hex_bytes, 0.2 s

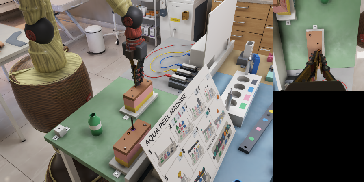R -37 563 838, 0 100 0, -82 0 57, 4. Base. Camera 1569, -4 60 80, 100 7 0

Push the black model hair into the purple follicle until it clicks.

803801807800800800E06800800800
